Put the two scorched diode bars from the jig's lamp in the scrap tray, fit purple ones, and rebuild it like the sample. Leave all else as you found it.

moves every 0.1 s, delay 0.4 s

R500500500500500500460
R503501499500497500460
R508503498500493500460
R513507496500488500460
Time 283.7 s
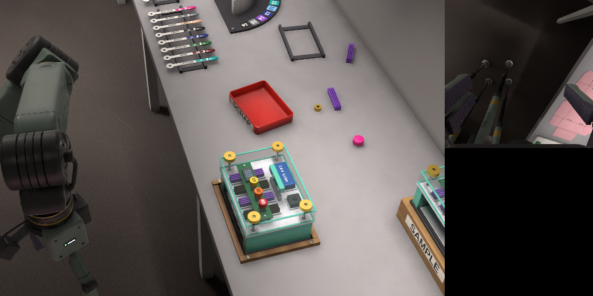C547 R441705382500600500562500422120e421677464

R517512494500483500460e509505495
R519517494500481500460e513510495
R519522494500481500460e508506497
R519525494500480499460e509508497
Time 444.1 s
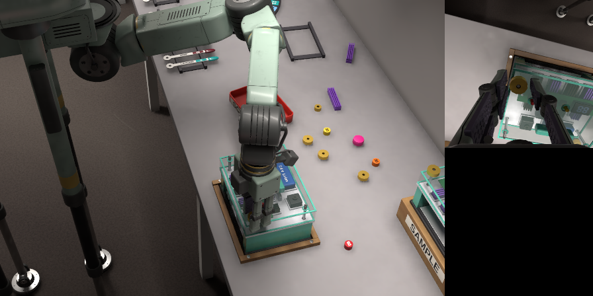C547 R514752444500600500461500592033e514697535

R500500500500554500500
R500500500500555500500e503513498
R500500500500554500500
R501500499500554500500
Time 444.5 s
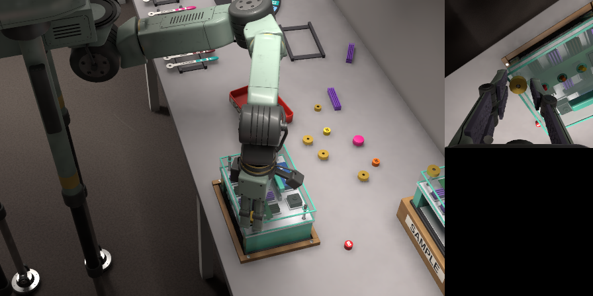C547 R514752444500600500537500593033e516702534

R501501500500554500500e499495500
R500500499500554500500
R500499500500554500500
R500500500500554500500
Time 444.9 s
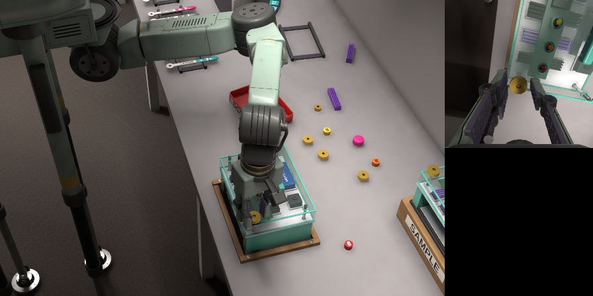C547 R514752444500600500593500538033e517707533

R500501500500554500500e500501501
R499500499500554500500e498492501
R500499500500554500500
R500500500500554500500
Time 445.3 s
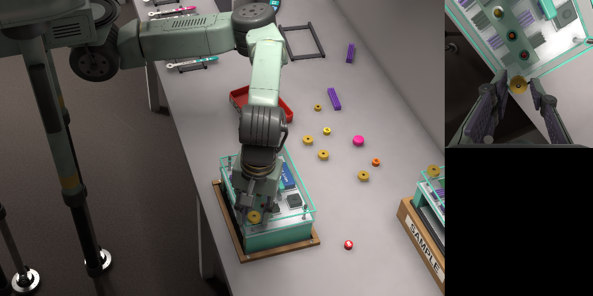C547 R514752444500600500595500470033e517707533

R500501500500554500500
R499500500500553500500e499494501
R500499500500553500500
R500499500500554500500
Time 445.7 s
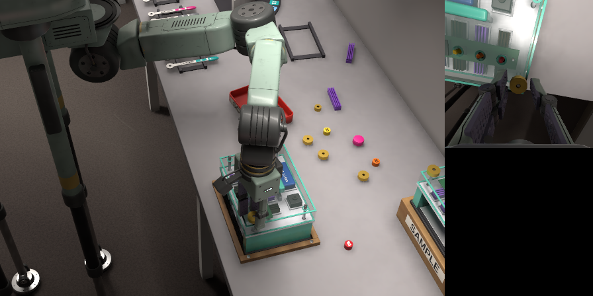C547 R514752444500600500535500406033e516706533

R500501500500554500500
R500501500500554500500
R500500500500542500500
R500500500500521500500
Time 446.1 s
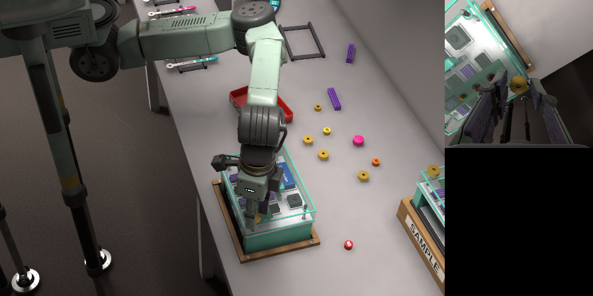C547 R514752444500600500458500409033e516706533

hold
hold
R500500500500500500484
hold
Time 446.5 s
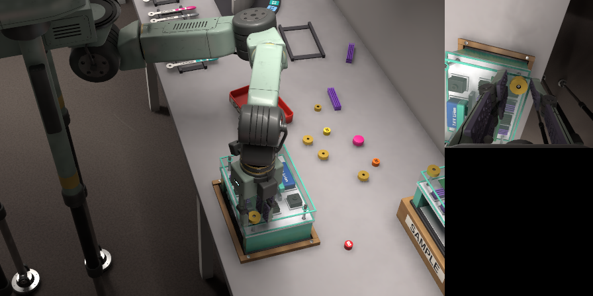C547 R514752444500600500411500455033e517710533

hold
hold
hold
hold
hold
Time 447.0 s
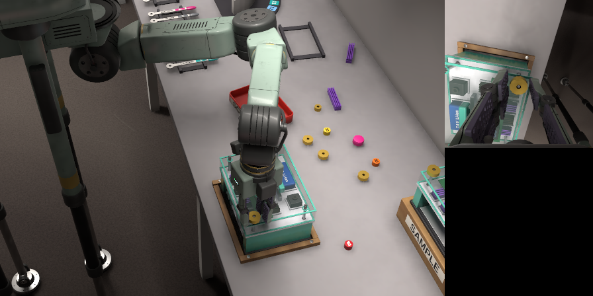C547 R514752444500600500410500456027e517710533

R499500500500500500490
R499500500500488500500
R500500500500467500500
R500500500500452500500
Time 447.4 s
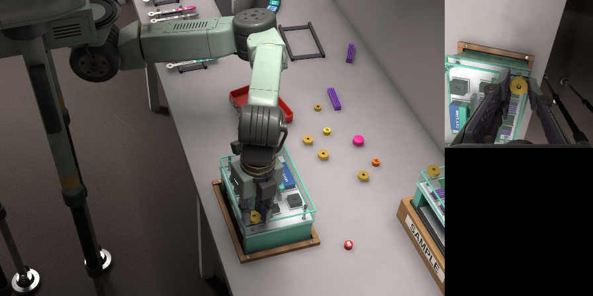C547 R514752444500600500410500456024e517710533

R500500500500446500500
R500500500500446500500
R500500499500446500500
R500500499500445500500
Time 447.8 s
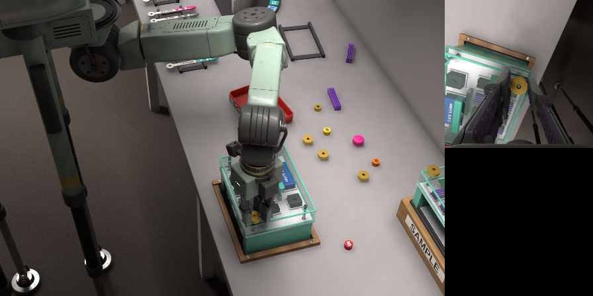C547 R514752444500600500422500438023e517709533

R500500499500447500500
R500500499500445500500
R500500499500446500500
R500500499499446500500
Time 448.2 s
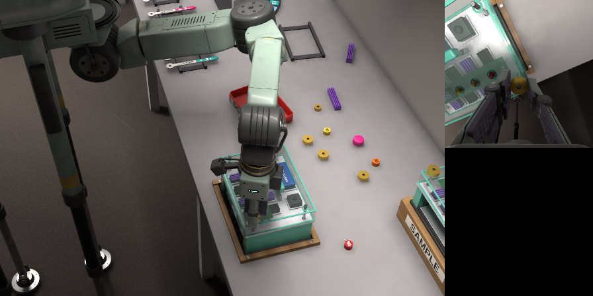C547 R514752444500600500491500400023e516705533

R500500499499447500500
R501500499500447500500
R501500499500447500500
R501500499500445500500e497491501
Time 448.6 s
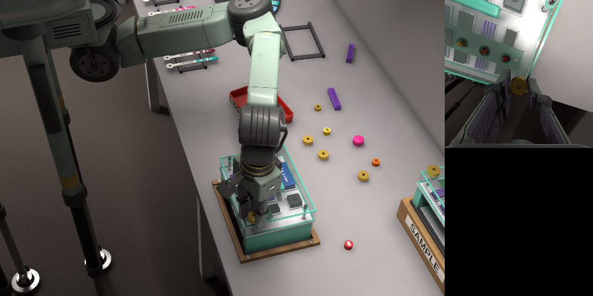C547 R514752444500600500565500424023e515700534

R501500500500446500500e501502501
R501500500500446499500
R501500500500447499500e501502500
R501500500500447499500e501503500
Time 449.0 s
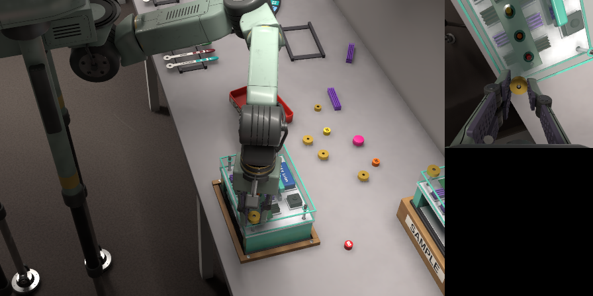C547 R514752444500600500600500493023e513695534

R501500500500447499500
R501500500500446499500e499498500
R501500500500446500500e501502500
R501500500500445500500
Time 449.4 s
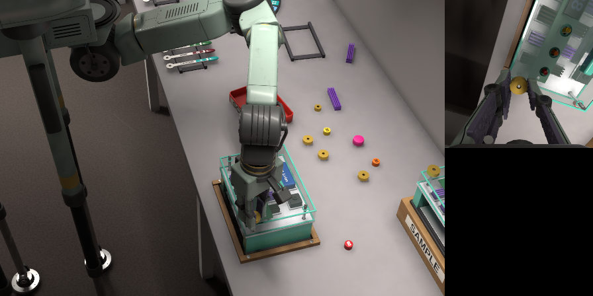C547 R514752444500600500574500567023e513695535

R500500500500446500500e501502500
R500500501500446500500
R500500501500447500500e497493500
R500500501501457500500
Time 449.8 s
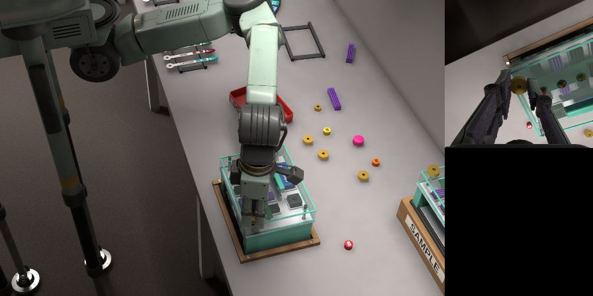C547 R514752444500600500504500600023e513695535

R500500501501479500500
hold
hold
R500500501500501500510
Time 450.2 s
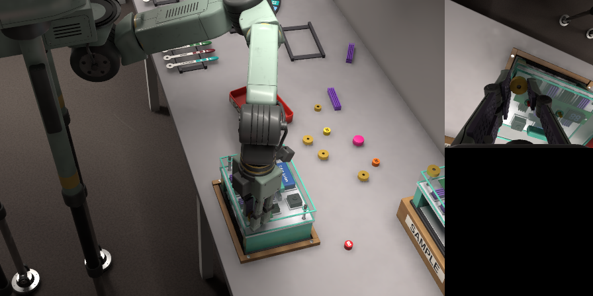C547 R514752444500600499431500572023e513693535

hold
hold
R500500500501500500500
R500500500501504500500
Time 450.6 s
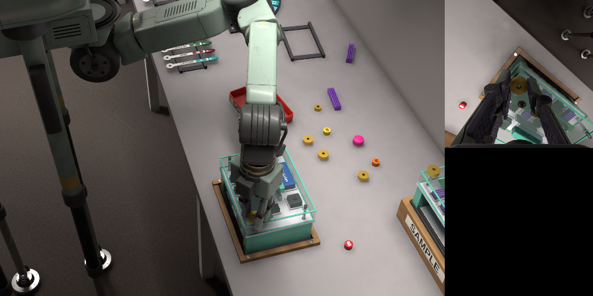C547 R514752444500600500419500558023e512692535

R500500500500522500500
R500500500500542500500
R500500500500552500500
R500500499500554500500
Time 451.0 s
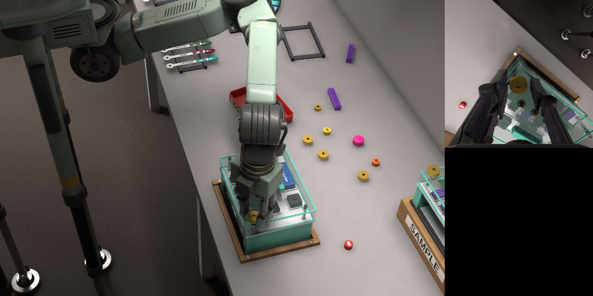C547 R514752444500600500419500558033e512692535

R500501500500555500500e505516499
R500500500500554500500
R501500500500554500500
R501500499500554500500
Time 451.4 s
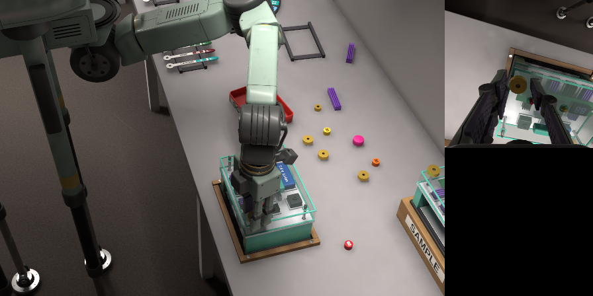C547 R514752444500600500458500591033e513695535

R500500499500553500500
R500500500500554500500
R500500500500554500500
R500500500500554500500
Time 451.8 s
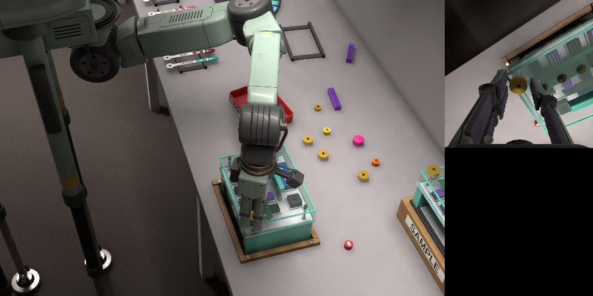C547 R514752444500600500537500593033e515701534

R500500499500553500500
R500500500500554500500e500499500
R500501500500555500500
R500500500500554500500
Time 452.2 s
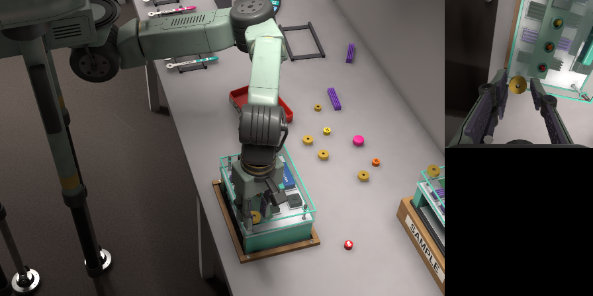C547 R514752444500600500592500539033e516705533

R500500499500553500500
R500500499500554500500e500501499
R500500500500554500500e498491501
R500500500500552500500
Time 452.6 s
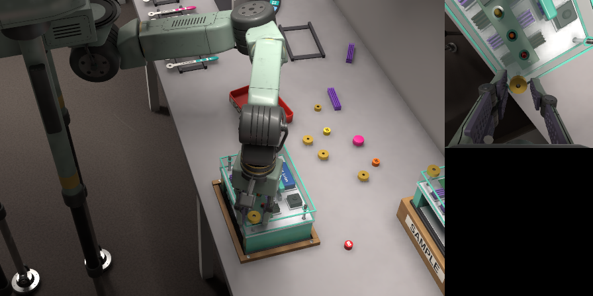C547 R514752444500600500592500461033e516706533

R500500500500554500500
R500500500500553500500
R499500500500554500500e499494501
R499500500500553500500
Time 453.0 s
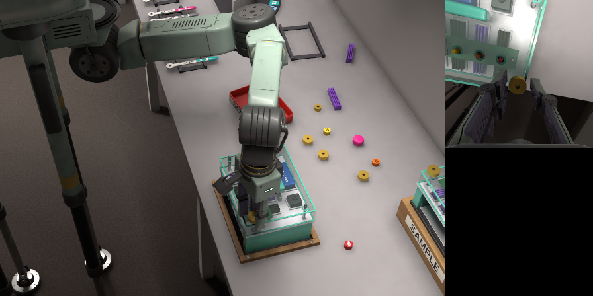C547 R514752444500600500537500407033e516706533

R500499500500554500500
R500501500500550500500
R500500500500533500500
hold
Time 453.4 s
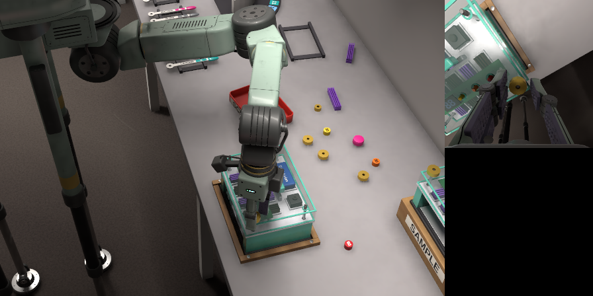C547 R514752444500600500459500409033e517707533

hold
R500501500500500500484
hold
hold
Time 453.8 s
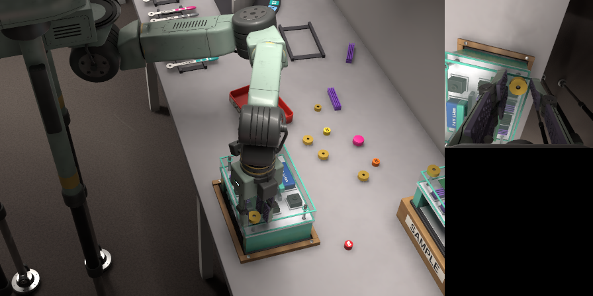C547 R514752444500600500413500452033e517708533

hold
R500500500
hold
hold
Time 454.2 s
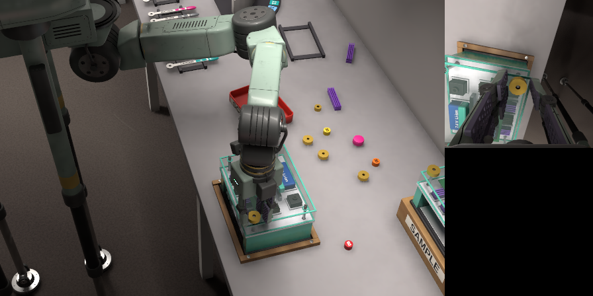C547 R514752444500600500410500455030e517709533

R500500500500500500490
R500500500500496500500
R500499500500477500500
R500499500500458500500
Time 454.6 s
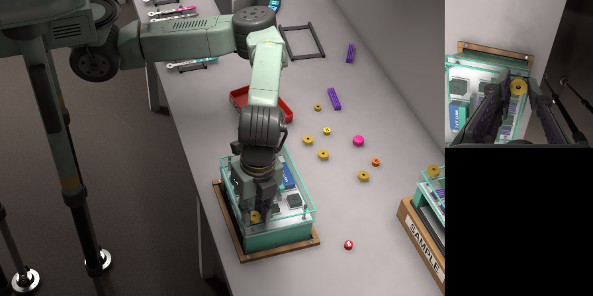C547 R514752444500600500411500455024e517709533

R500499500500449500500
R500499500500447500500
R500499500500446500500
R500499499500446500500
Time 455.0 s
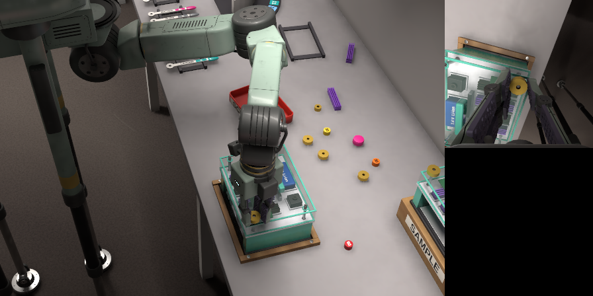C547 R514752444500600500418500443023e517708533

R500499499500447500500
R500499499500446500500
R500499499500446500500
R500499499500446500500
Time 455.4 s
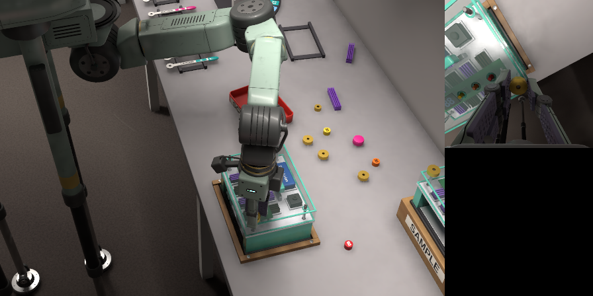C547 R514752444500600500482500402023e516704534

R500499499500446500500
R500499499500446500500
R500499499499446500500e498493501
R500499499499446500500e500499501
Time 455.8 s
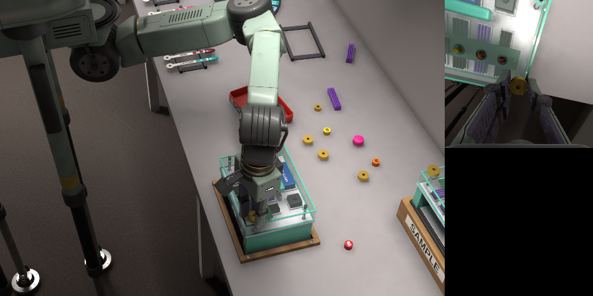C547 R514752444500600500557500418023e515699534

R500499499500446500500
R500500499500446500500e500501499
R500500499500446499500e501503500
R500499499500446499500
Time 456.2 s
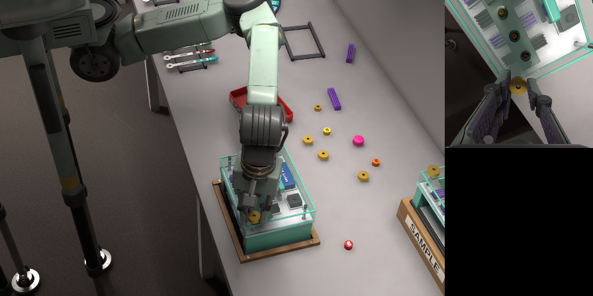C547 R514752444500600500599500484023e513694534

R500499499500447499500e500501500
R500499499500446499500
R501499499500446500500e500499500
R501499499500445500500e502504499
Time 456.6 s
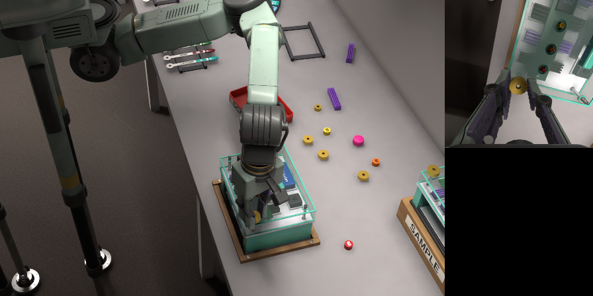C547 R514752444500600500580500560023e513694535

R501499499500446499500
R500499499500446499500e498496499
R500499499500446499500e501503499
R500499499500450500500
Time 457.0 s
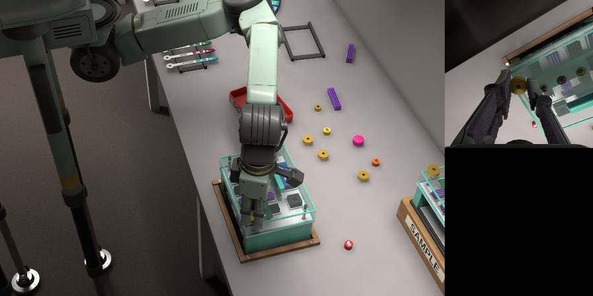C547 R514752444500600500513500599023e513694535

R500499499500469500500
R501499499500488500500
hold
hold
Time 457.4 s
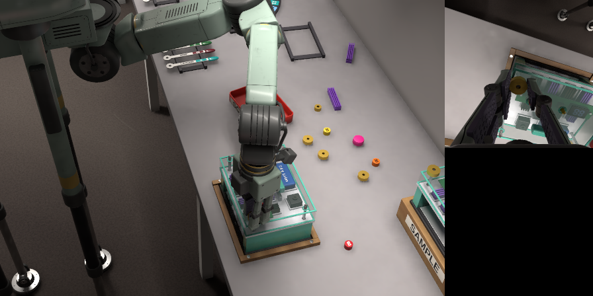C547 R514752444500600500438500578023e513694535

R501499500500500500510
hold
hold
hold
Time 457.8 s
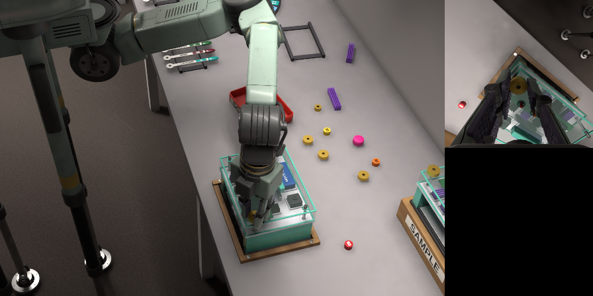C547 R514752444500600500418500558023e513693534

R499501500500504500500
R499501500500523500500
R500500500500542500500
R501500500500552500500
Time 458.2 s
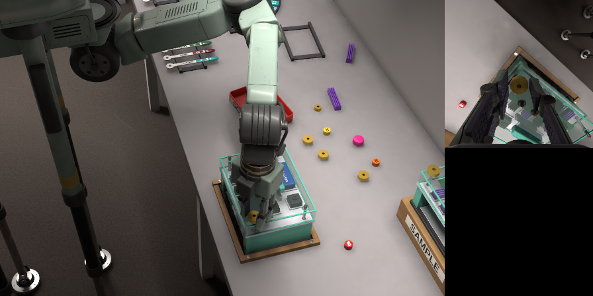C547 R514752444500600500418500557034e513693534

R500500500500554500500e505516499
R500500500500555500500
R500500500500554500500
R501500500500554500500
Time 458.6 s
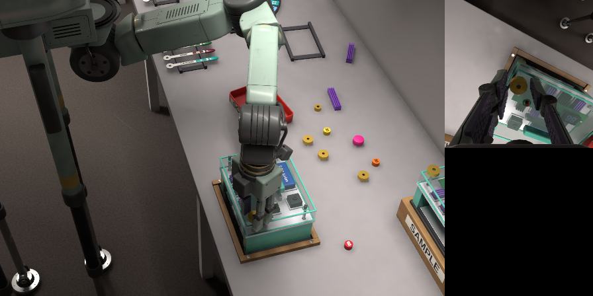C547 R514752444500600500441500580033e514695534

R500500500500554500500
R500500500500554500500
R500500500500554500500
R500501500500554500500
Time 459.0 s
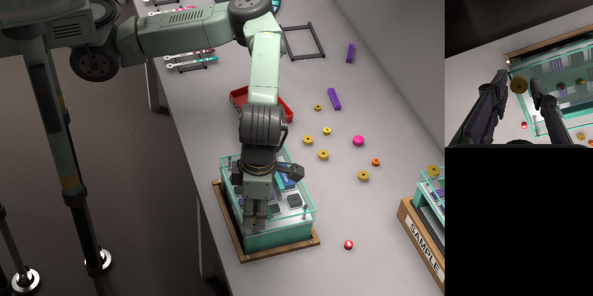C547 R514752444500600500506500600033e515701534

R501500499500555500500
R501500500500554500500e500500500
R500500500500555500500
R500500500500554500500
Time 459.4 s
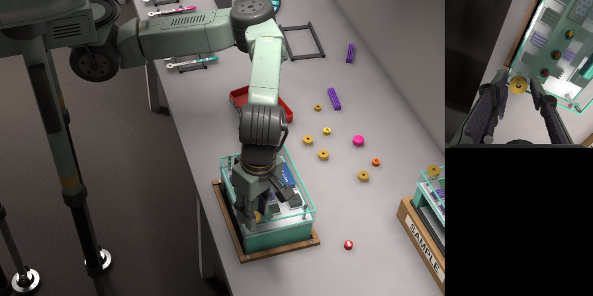C547 R514752444500600500582500558033e516705533

R500501500500553500500
R500500499500554500500e499496501
R499499500500554500500e498490502
R499499500500553500500
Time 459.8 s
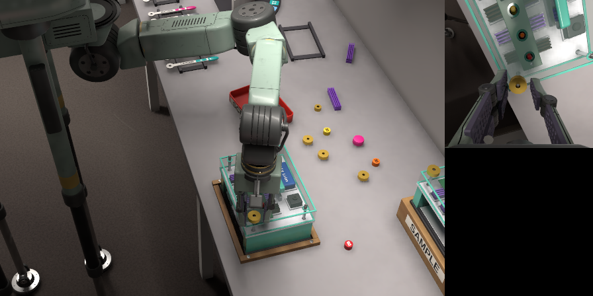C547 R514752444500600500598500480033e517706533

R500501500500555500500
R500501500500555500500e501505499
R499500500500553500500e499494501
R499499500500553500500
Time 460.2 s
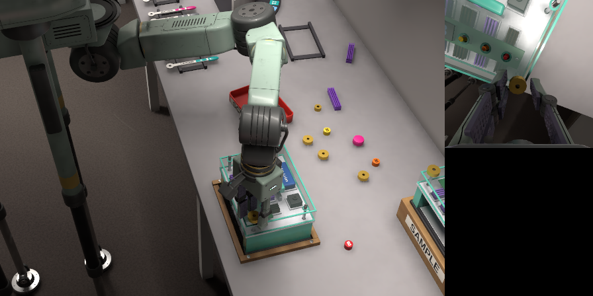C547 R514752444500600500555500416033e516706533

R500500500500554500500
R500501500500555500500
R500500500500550500500
R500499500500531500500
